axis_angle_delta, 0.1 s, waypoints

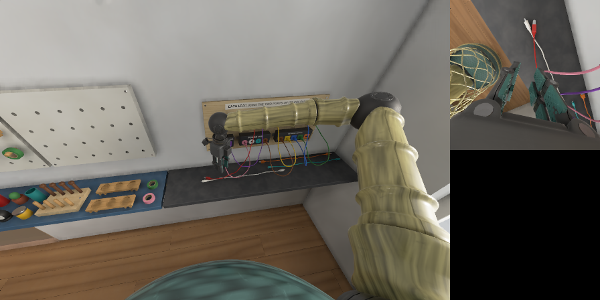R 637 -57 908, 0 0 -100, 72 -70 1, 30. Base. Camera 134 -11 1434, 76 -10 -65, -13 -99 0

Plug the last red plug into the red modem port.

position: 1.1 4.4 -8.5; rotation: 0.05 0.00 1.00 14.2; gripper: 3.2
base: 0.0 0.0 0.0
